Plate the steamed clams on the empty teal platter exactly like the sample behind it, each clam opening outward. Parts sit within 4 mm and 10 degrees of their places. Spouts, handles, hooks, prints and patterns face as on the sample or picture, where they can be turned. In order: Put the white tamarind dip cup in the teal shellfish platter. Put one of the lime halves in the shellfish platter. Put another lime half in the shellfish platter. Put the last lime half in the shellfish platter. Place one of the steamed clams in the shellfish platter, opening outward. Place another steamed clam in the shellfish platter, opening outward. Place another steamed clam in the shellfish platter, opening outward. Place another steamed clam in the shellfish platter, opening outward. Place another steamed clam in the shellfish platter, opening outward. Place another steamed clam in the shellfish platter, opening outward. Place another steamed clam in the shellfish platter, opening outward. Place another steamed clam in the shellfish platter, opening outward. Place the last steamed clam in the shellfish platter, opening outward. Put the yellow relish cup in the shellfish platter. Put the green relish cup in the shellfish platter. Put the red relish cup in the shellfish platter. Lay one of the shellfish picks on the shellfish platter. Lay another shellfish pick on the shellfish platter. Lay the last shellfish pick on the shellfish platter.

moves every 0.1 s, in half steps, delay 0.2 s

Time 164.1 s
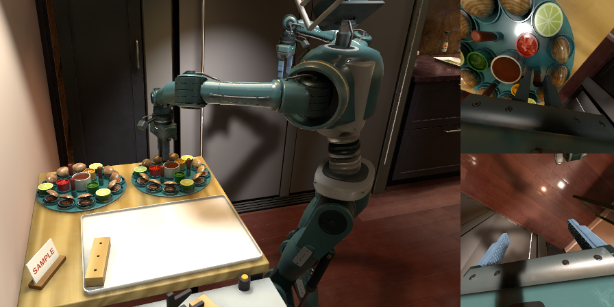C525 R567607683501600500458500409110e639567674 L451654565500600500443500582023e480575501

L498460500
L498432500
L499412496500500500540
L499402487500500500540
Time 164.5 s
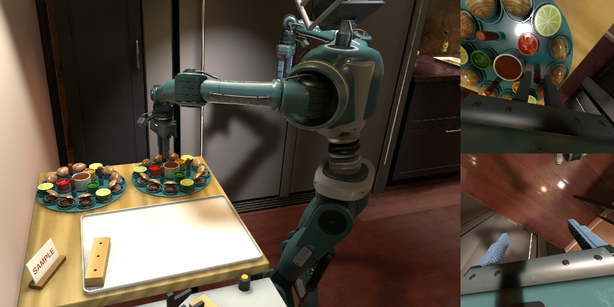C525 R567607683501600500458500409110e639567674 L451650565500600500443500582023e480573500

L499402475500500500540
L498406463500500500540
L496410454500500500540
L496416446500500500540
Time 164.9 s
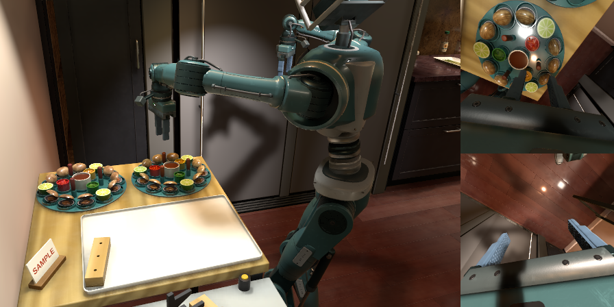C525 R567607683501600500458500409110e639567674 L451631562500600500443500582045e481564495

L498424444500500498540
L497440452500500498538
L497460467
L500480484
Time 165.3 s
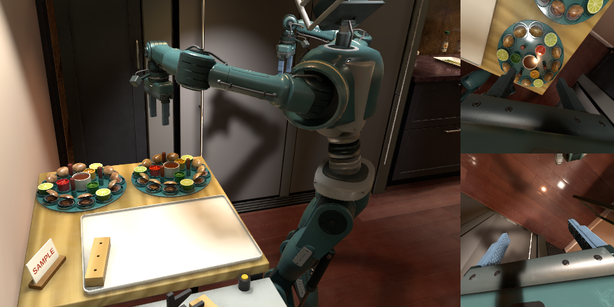C525 R567607683501600500458500409110e639567674 L450613551499600501443499582081e484557484

hold
hold
hold
hold
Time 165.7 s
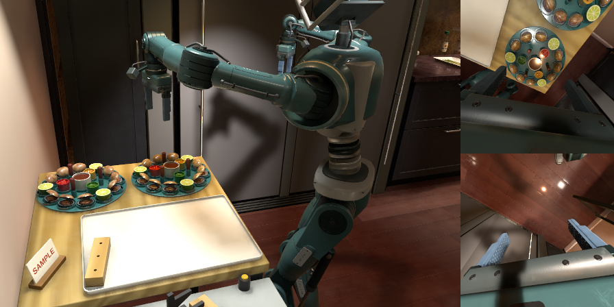C525 R567607683501600500458500409110e639567674 L450607547500600501443500582110e486555480

hold
hold
hold
hold
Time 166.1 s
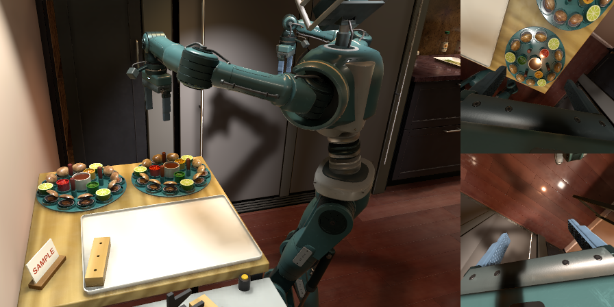C525 R567607683501600500458500409110e639567674 L450607547500600500443500582110e486555481

hold
hold
hold
